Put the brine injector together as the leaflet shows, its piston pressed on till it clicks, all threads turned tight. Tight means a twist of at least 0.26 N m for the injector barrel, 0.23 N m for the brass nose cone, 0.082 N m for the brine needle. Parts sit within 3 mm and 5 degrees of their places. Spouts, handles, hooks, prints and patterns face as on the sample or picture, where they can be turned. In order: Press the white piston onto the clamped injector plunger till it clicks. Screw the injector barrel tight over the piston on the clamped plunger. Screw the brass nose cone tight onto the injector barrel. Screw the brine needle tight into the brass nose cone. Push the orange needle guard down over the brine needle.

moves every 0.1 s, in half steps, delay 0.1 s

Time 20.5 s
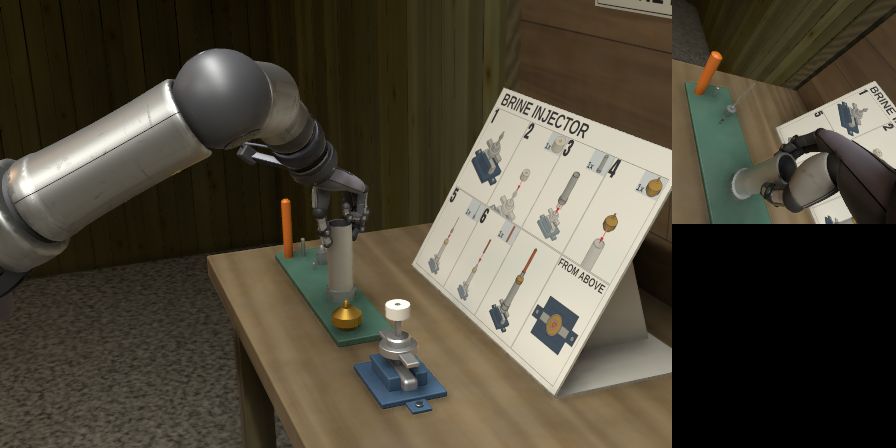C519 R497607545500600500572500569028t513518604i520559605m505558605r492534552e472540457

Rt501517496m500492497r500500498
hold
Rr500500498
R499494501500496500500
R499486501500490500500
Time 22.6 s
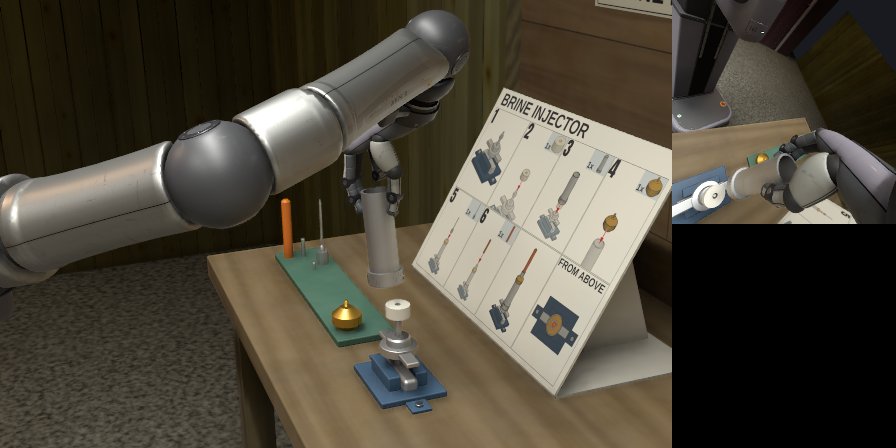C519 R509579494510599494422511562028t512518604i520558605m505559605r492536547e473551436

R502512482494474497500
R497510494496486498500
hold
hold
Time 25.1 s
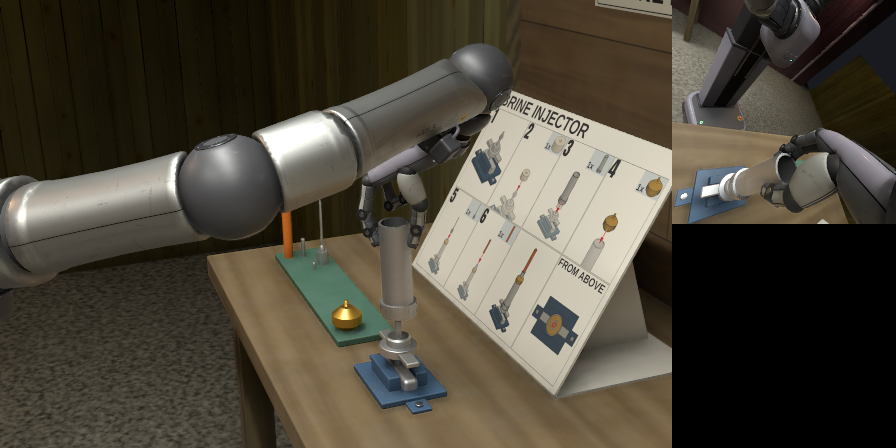C519 R513586488503600498413503549028t512518604i520558605m505559605r492536547e475555438

R504522499506500506500
R504534499
R501538499501504501500
R499530501500518500500t502516497m500493498
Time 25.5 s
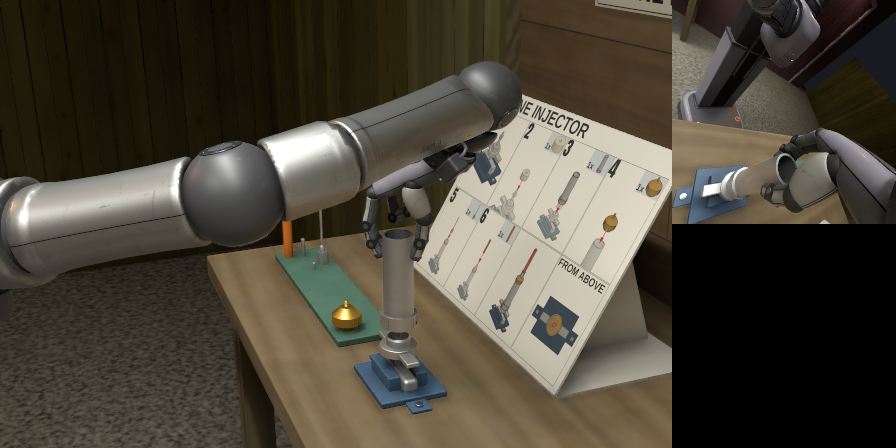C519 R514593488500600500413500550028t512518604i520558605m505559605r492536547e476557438

R497518500500538500500
R497506500501574499500
R497500500500608500500
R499498499500630500500
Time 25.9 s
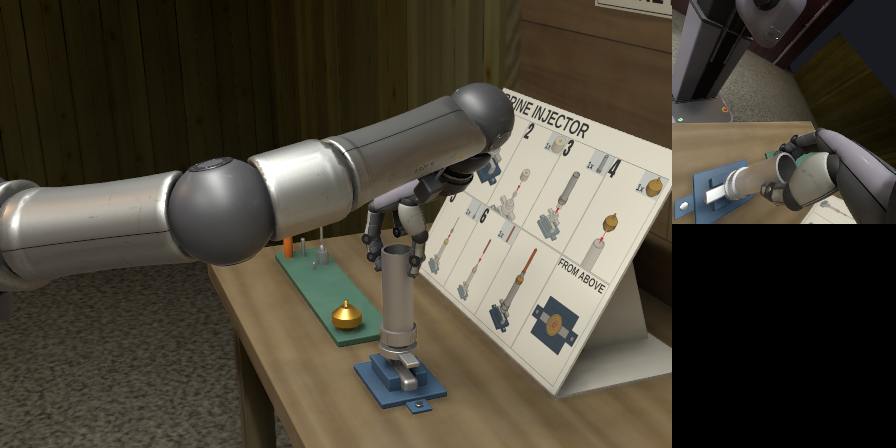C519 R514595488500600499438501578028t512519605i520559605m505559605r492536547e472559428

R499498499500638500500
R499498499501640499500
R499498501501640499500
R499498501501640499500
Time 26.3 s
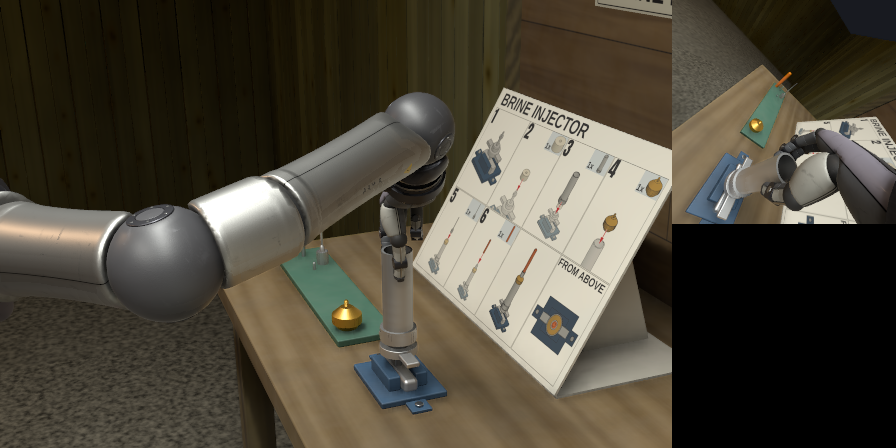C519 R514595488500600498527502596028t512519605i520559605m505560605r492536547e462565412

R499498501501640499500
R499498501503640497500
R499498501503640497500
R499498501500640497500e530474535
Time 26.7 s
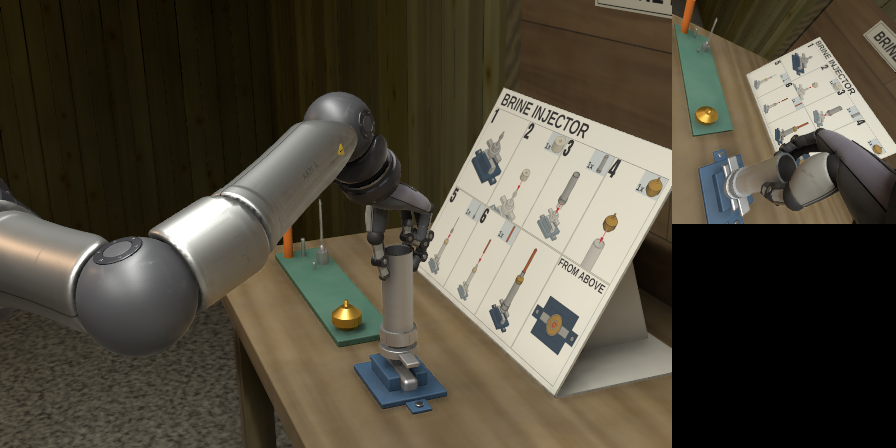C519 R514595488499600500585501553028t512519605i520559605m505560605r492536547e460566410

R500498500500640497500
R499498501499642499500
R500498500500640497500
R499500501499640499500
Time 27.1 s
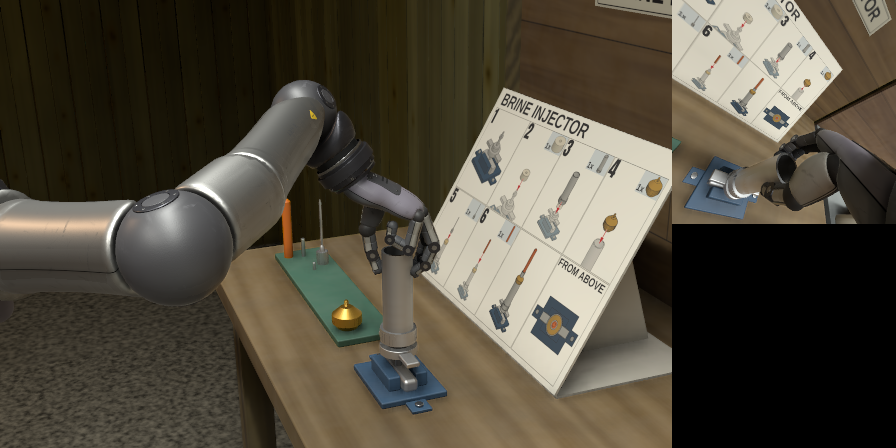C519 R514595488499600500596501471028t512519605i520559605m505559605r492536547e468558422

R499500501499638499500e531422608
R497500503499638499500e515408615
R497498500499636499500e498402615
R497498500499618499500e490422603
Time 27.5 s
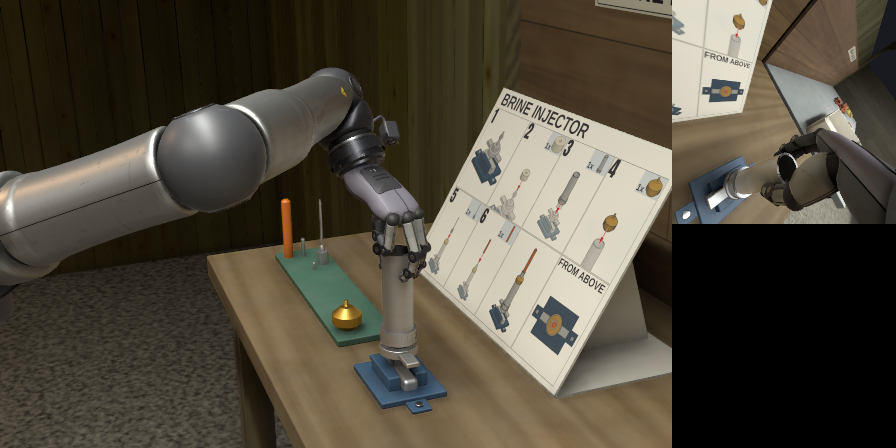C519 R514595488499600500534500406028t512518605i520559605m505559605r492536547e472544441

R499498501499594499500t501511497i498493498m500494498e488444583
R499498501501556499500t500504499i499498499m500498499e489466552
R499498501501520499500t500499500i500501500m500501500
R499498501501490499500t500498500i501502500m500502500e487478507
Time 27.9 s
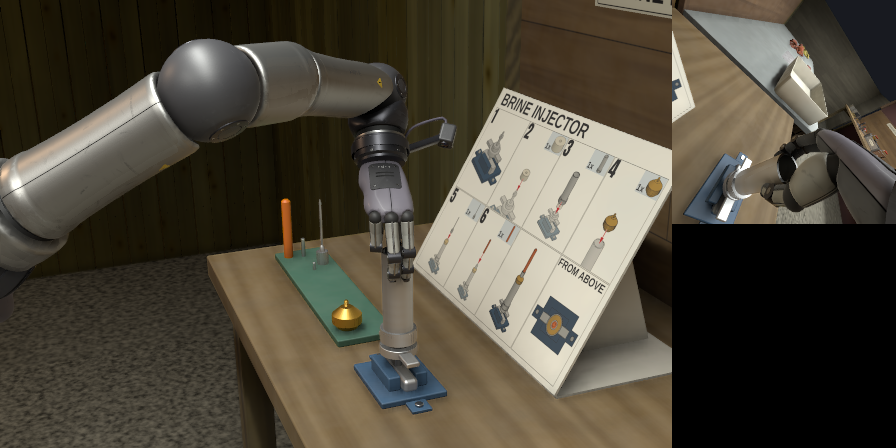C519 R514595488500600500502500400030t512517604i520560605m505560605r492536547e470536452

R499500501500466500500t500497500i500503500m500503500e480470497
R499498501500428500500t500496500i500504500m500504500
R497498500500392500500t501495500i500505500m500506500r500499504
R496498498500368500500i500504500m500504500r500498505e473500396
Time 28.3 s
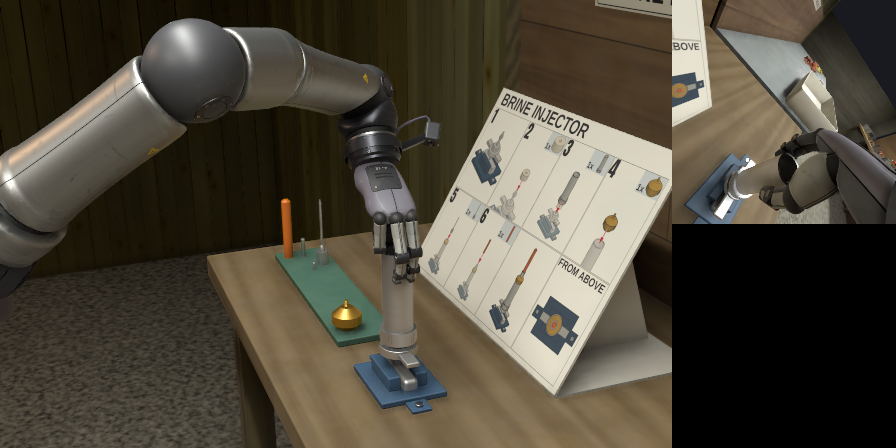C519 R514595488500600500538500408038t512513605i520564605m505565605r492536547e466531448

R496498498500358500500t501498500r500498506
R497498500500356500500r500499505e474552365
R497498506501356499500r500500504e482598362
R496498507501356499500e491654365
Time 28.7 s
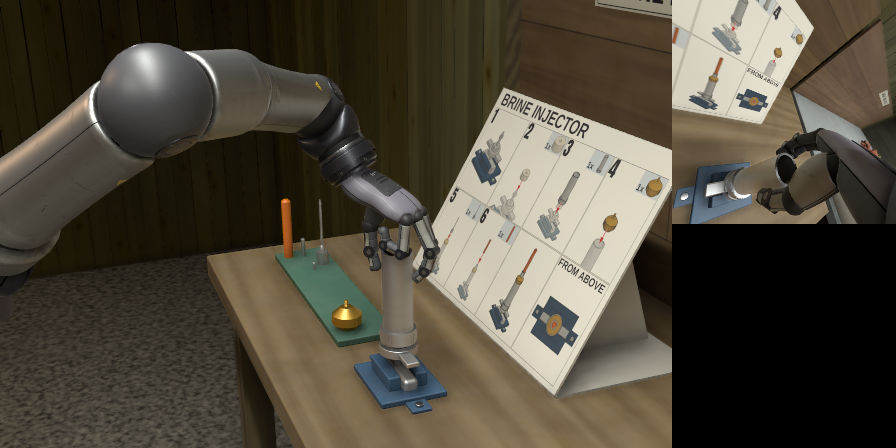C519 R514595487499600500595501470042t513511605i520566605m505567605r492534554e462539425

R497498503500356497500t500501500e489674389
R502498496500360497500
R500498494500362497500
R500498497500362497500
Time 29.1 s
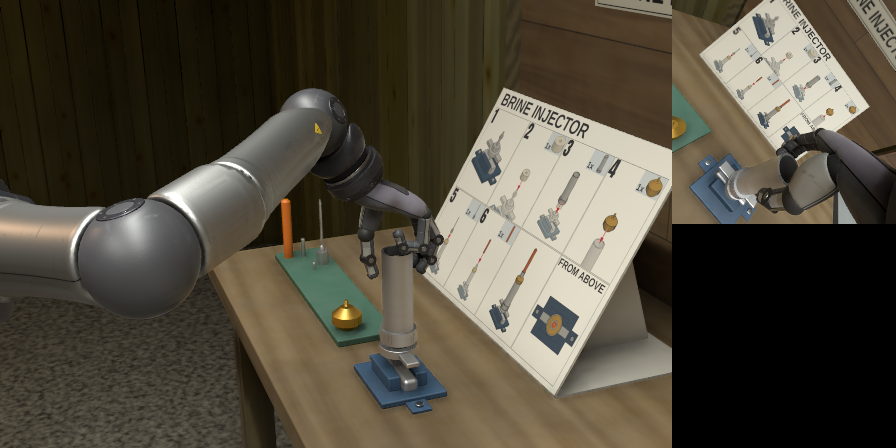C519 R513595488499600500585501553042t513512605i520566605m505567605r492534555e460564409

R500500500500362497500
R501500501500362497500
R501498501501362499500
R500496503501360499500
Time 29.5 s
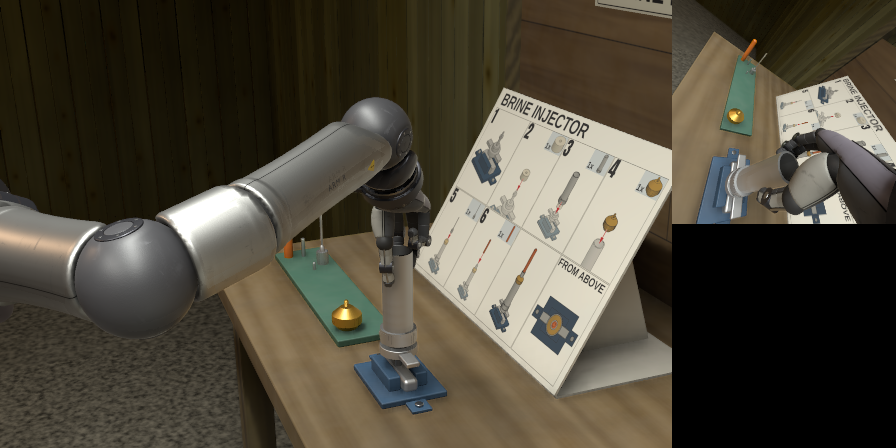C519 R514595487499600499507501600042t513512605i520566605m505567605r492534555e461561412

R498496504503358500500t500502500i500498500m500498500
R497496506503372500500t500505500i500495500m500495500
R498496507503396500500m500495500
R497496506503432500500t500505500i500495500m500495500
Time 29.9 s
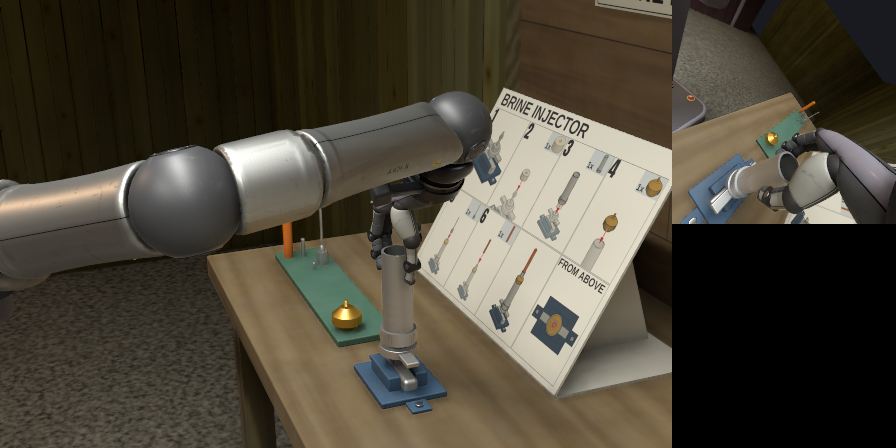C519 R514595488500600500439500579033t513516605i520562605m505562605r492534555e470552428

R497498503t500504500i500495500m500495500
R497498500500488500500t500501500m500495500
Ri499500500m500499500
Rt500507499i499497500m500497499
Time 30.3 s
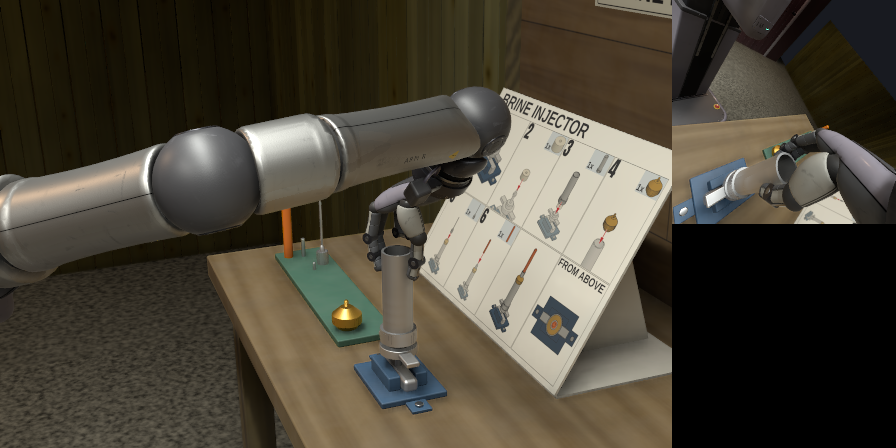C519 R514595488499600500431500573031t513516605i520560605m505560606r492534555e471551432

Rt501514497i499494499m500495498r500500498
Rt501517496i499492498m500493497
R497498500501506499500m500492497r500500497
R497498500501520499500t501516496i499491498m500491497
R497498500499546499500r500500498e483516456
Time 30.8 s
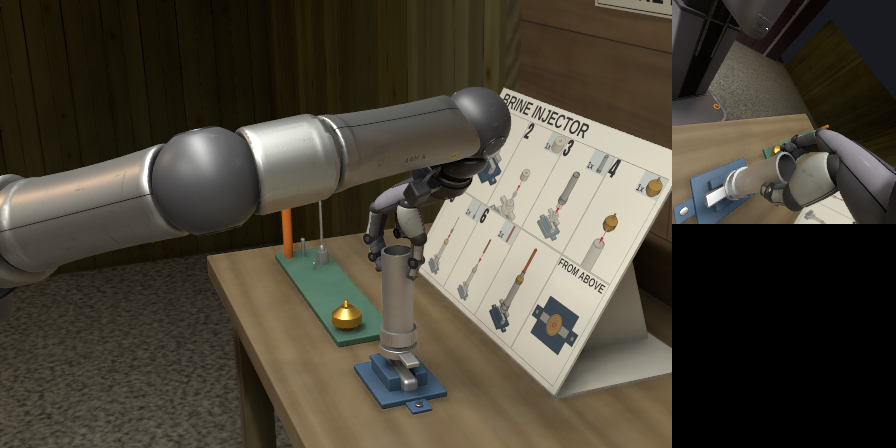C519 R514595488500600500434500575028t512519604i520560605m505560605r492534552e471551430

R499498499499584499500r500500498
R499498499500616500500
R499498499500634500500r500500498
R497500500501638499500
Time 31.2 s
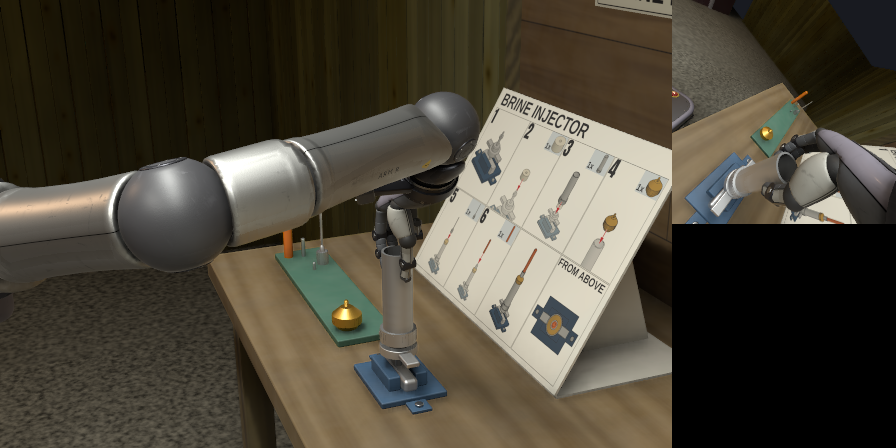C519 R514595487500600499489501599028t512519604i520560605m505560605r492534550e464557416

R496500501501638499500t503515496i499490498r500500498
R497498503501636499500
R497498503501636499500e491526484
R497498503501638499500r500501499
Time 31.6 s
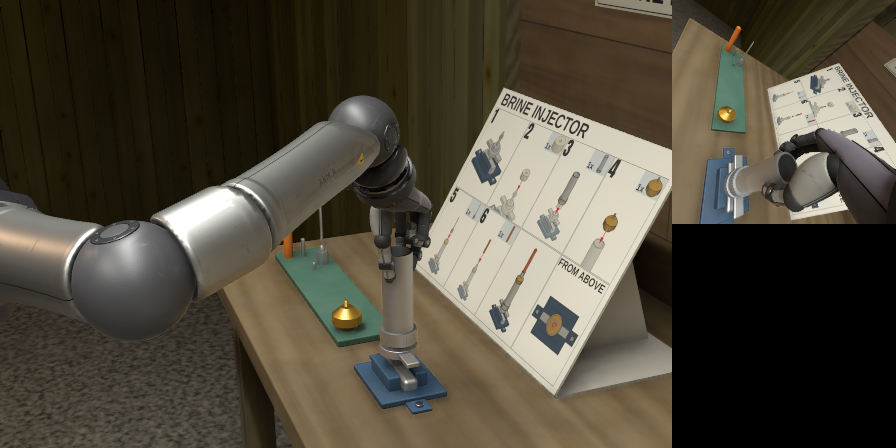C519 R514595487499600499566502575028t511519604i521560605m505560605r492534549e459565409

R499498501501642499500
R499498501500644497500
R499498501499644499500
R499498501499644499500t504516497i498491498r500501499
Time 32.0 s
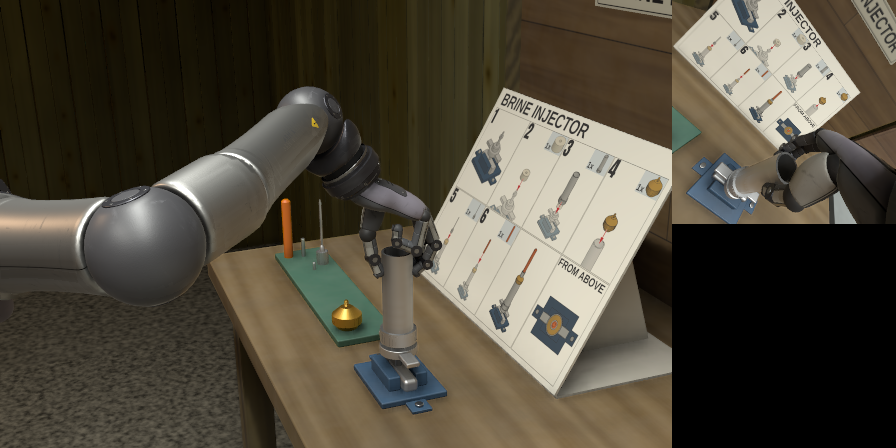C519 R514595487499600501600501499028t512519604i521559605m505559605r492535548e463553416

R499498501499644499500
R499500501496644498500
R497500503496644501500e518426638
R498500504496642501500e500424646
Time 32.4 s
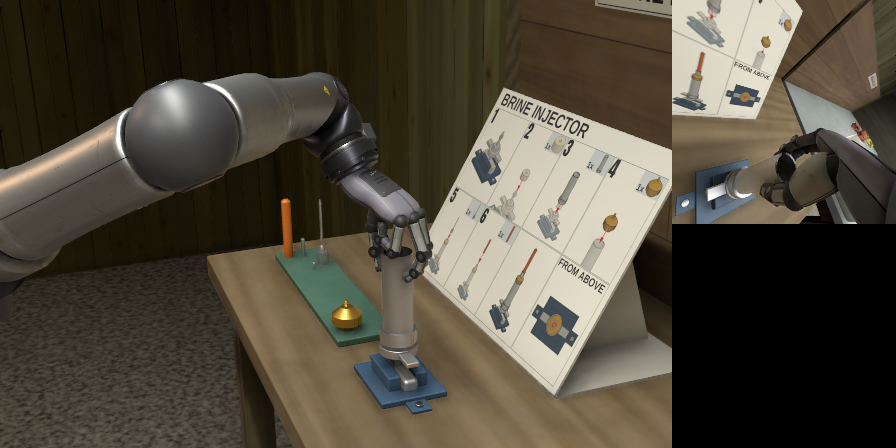C519 R513595487499600500554501416028t513518605i520559605m505559605r492536547e468539437

R500498503497624500500e487434631
R500498503497598497500t503514497i499493499m500494499e484456606
R500498503500558497500t501505499i500497499m500498499
R500498500500524497500t500499500i500501500m500501500
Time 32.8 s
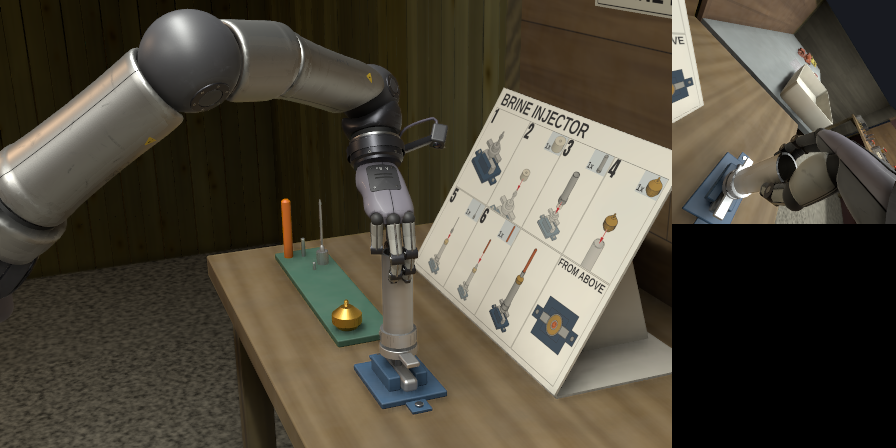C519 R514595488500600500503500400029t512518605i521560605m505560605r492536547e466530457

R500500500500494500500t500498500i500502500m500501500
R499498501500470500500t501497500i500503500m500502500
R499498501500432500500t501496500i500504500m500504500
R497498500500394500500t500495500i500505500m500506500r500499503
